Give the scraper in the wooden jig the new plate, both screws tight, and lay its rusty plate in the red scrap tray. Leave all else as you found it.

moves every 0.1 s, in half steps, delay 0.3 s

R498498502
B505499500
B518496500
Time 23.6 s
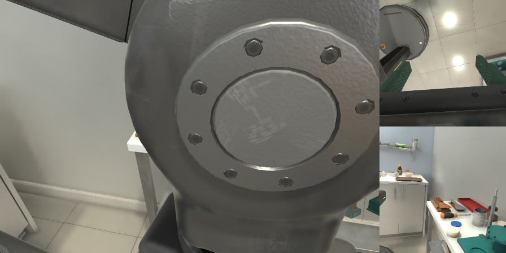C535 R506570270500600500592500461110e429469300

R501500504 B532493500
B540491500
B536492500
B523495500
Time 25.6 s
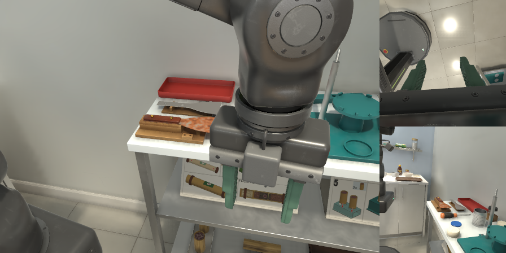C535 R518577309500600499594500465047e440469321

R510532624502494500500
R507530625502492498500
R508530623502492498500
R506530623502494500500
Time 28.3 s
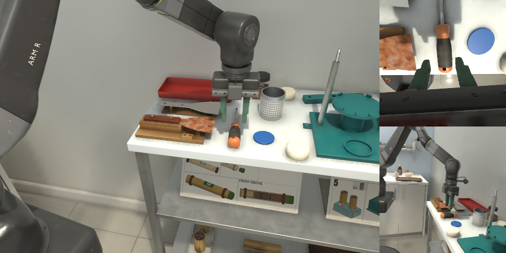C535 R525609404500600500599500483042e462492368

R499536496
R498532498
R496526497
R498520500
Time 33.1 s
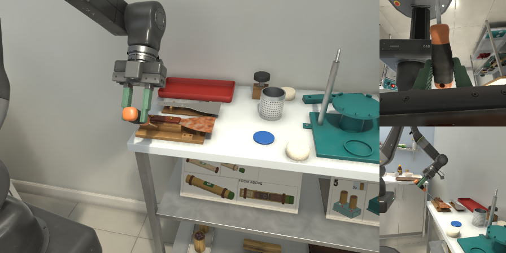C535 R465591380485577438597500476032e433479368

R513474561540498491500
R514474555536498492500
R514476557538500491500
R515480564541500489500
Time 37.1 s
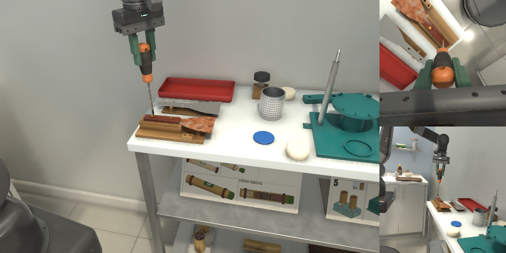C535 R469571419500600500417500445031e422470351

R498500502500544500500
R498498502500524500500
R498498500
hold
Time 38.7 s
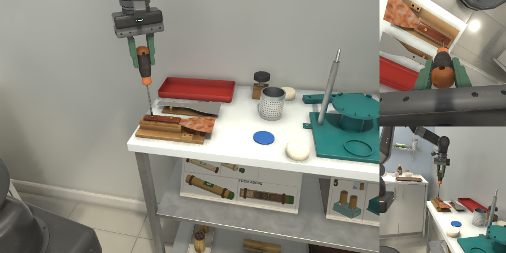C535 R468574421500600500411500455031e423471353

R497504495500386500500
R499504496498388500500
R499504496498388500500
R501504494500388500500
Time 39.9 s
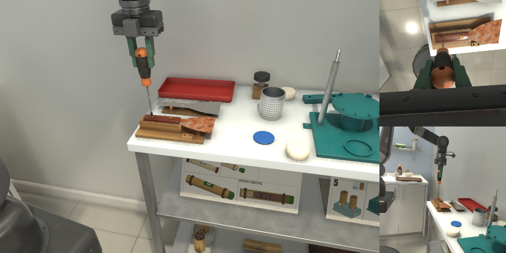C535 R468574419500600501599501484031e423470352

R502504498500388500500
R502506500500388500500
R502506500498388498500
R500504502498386498500
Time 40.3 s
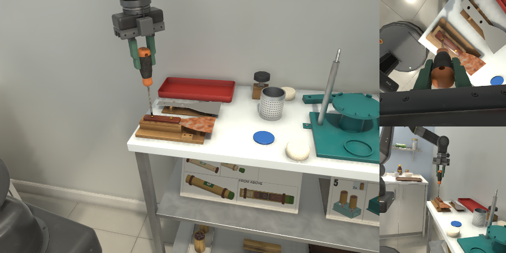C535 R469574419500600500578500563031e423470352

R500504502500386498500
R500506502500388500500
R500506502500388500500
R498506500500388500500
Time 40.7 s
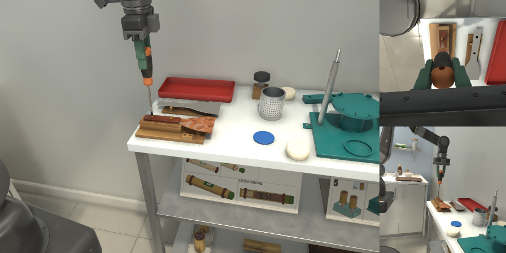C535 R469574420500600500505500600031e423471353

R498506500500396498500
R498506500500434498500
R498506500500474500500
hold
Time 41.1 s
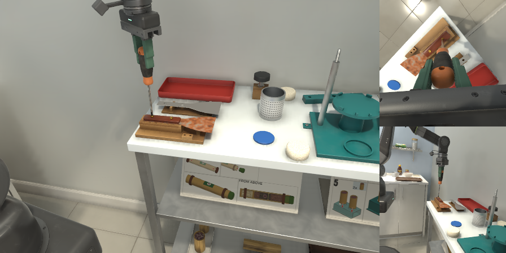C535 R469574420500600500430500572031e423471353

hold
R500506498500512500500
R500504498500522500500
R500494498500516500500
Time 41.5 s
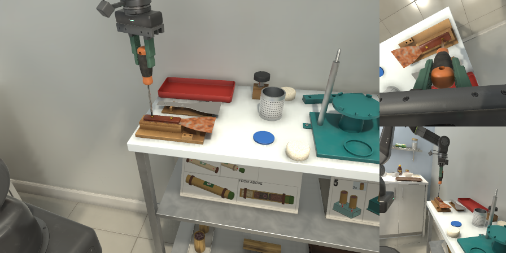C535 R468574420500600500417500556031e423471353

R500484498500512500500
R500484498500534500500
R499492496500564500500
R499498496500592500500
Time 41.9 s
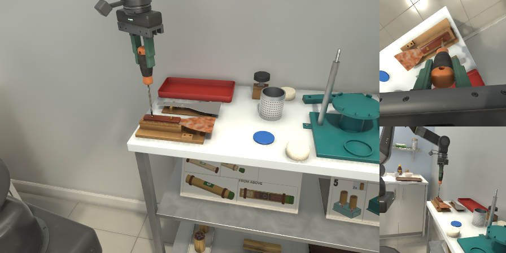C535 R469573420500600500424500565031e423471353

R501498496500608500500
R501498494500614500500
R499498494500616500500
R497500495498616500500
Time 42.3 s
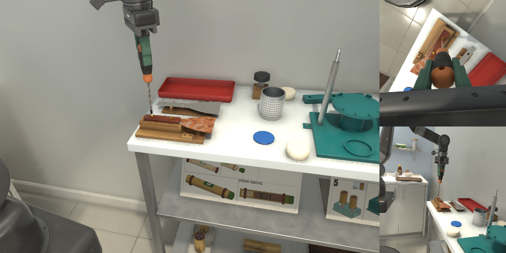C535 R469572420500600500468500595031e423470352

R497500495498614500500
R497498495500614500500
R497498495500616500500
R496498497500616500500
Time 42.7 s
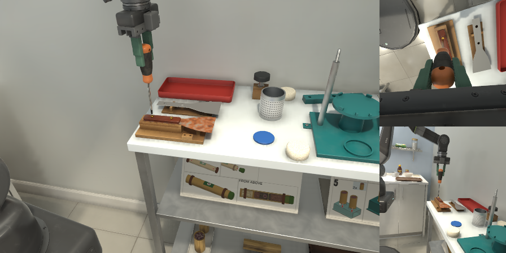C535 R469572419500600500552500586031e423470352

R496500499500616500500
R496498499500616500500
R496498497500616500500
R496498499500616500500
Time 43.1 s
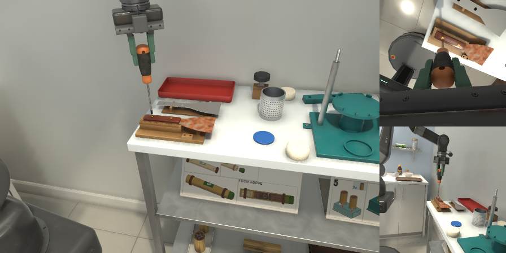C535 R468572419500600500599500516031e422470351

R496500501500616500500
R496500501500616500500
R498498502500616500500
R498498502500616500500
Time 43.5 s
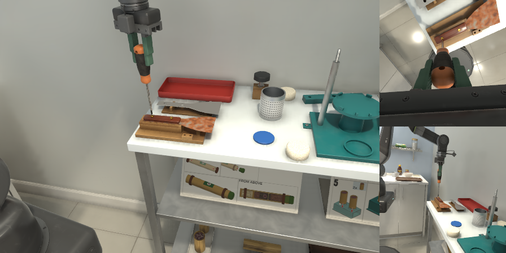C535 R468572419500600500575500434031e422470351

R498498502500616500500
R500500500500616500500
R500500500500608498500
R500498500500568498500
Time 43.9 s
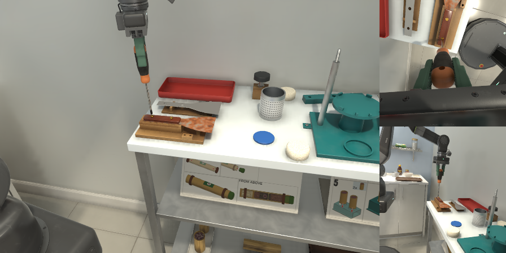C535 R467572420500600499498499400031e422470352

hold
hold
hold
R498502500
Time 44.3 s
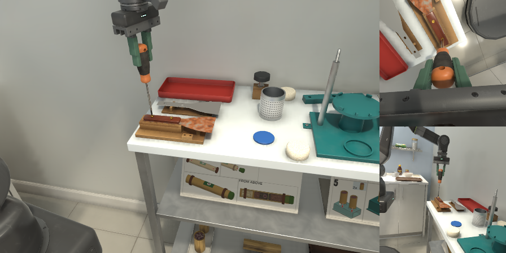C535 R467572420500600500440500420031e422470352

R498506500
R498508500
R500508498502494500500
R499506496502454500500
R499502496500410500500
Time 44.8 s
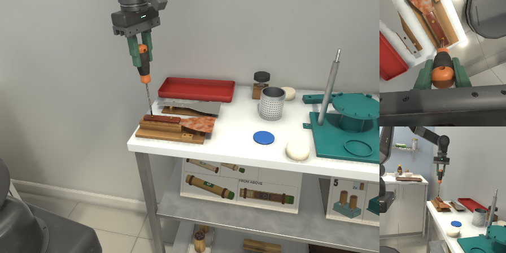C535 R467573420500600500440500420031e422470352

R499502496500388500500
R499500496498384500500
R499498496500384500500
R501496494500384500500
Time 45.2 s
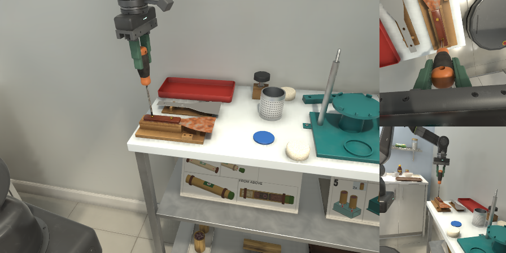C535 R467574420500600500470500405031e422470352

R501496494500386500500
R501496496500386500500
R502500498500384500500
R502502498500384500500
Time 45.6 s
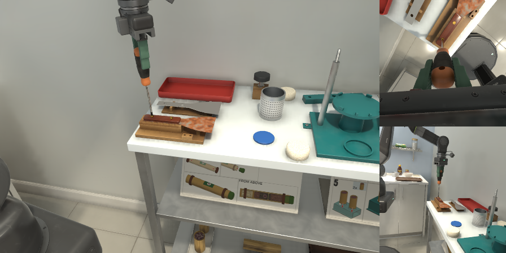C535 R467574419500600500554500416031e422470352

R502502498500386498500
R502502498500386498500
R504502499500386500500
R504502501500384500500
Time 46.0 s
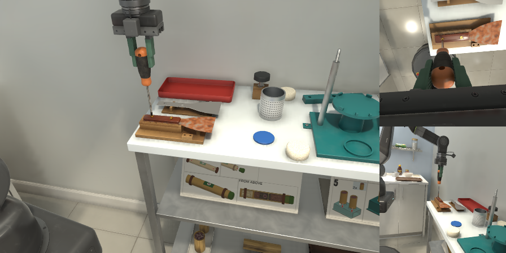C535 R468574419499600500599501486031e423470352

R502502500500384498500
R500502500500386498500
R500502502500386498500
R502502502500384498500
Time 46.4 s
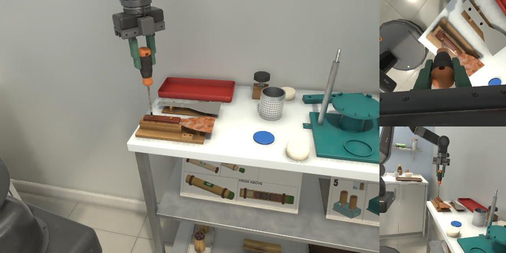C535 R469574419499600500575501566031e423470352

R500502502500384500500
R500502502500386500500
R498502502500386498500
R498502502500392498500
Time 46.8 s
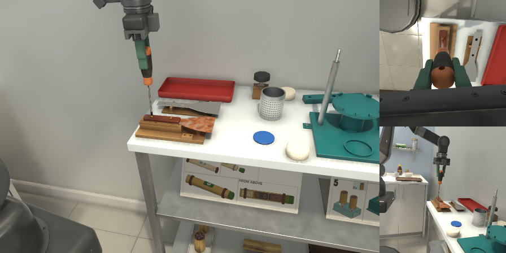C535 R469574420500600500498500600031e423471353

R498502500500432500500
R500502498500476500500
hold
hold
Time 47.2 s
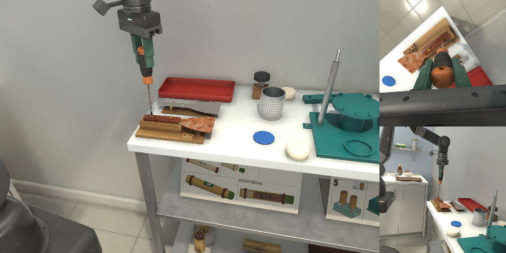C535 R468574421500600500424500565031e423471353

R500492498500512498500
R500484498500528498500
R500486498500550498500
R501494496500570500500
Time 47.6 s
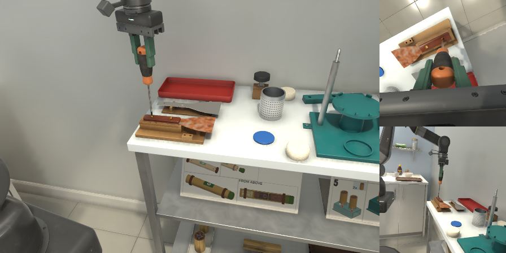C535 R468574421499600500417500556031e423471353

R501498496500592500500
R501498496500608500500
R499498494500614500500
R499500494500616500500
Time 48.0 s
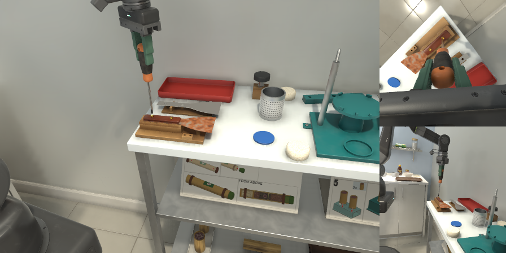C535 R469572421500600500442500581031e423470352

R497500495500616500500
R497500495500614500500
R497498495500614500500
R497498495500616500500
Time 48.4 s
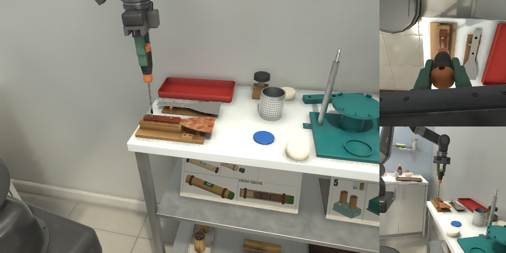C535 R469572420500600500522500598031e423470352

R496500497500616500500
R494500497500616500500
R494498497500616500500
R496498499500616500500
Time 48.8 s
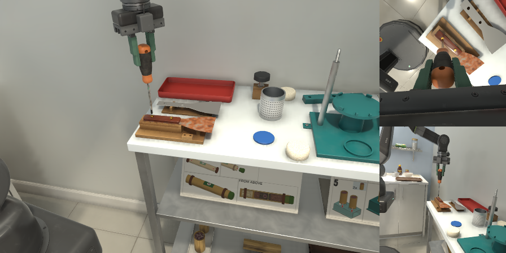C535 R469572419500600500588500547031e423470351

R496500501500616500500
R496500501500616500500
R498498500500616500500
R498498500500616500500
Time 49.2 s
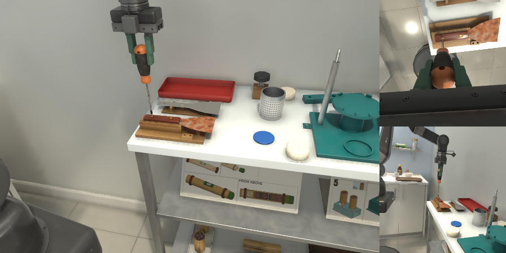C535 R468572419500600500593500462031e422470351

R498500502500616500500
R498500502500616500500
R500498502500616500500
R500500502500608500500
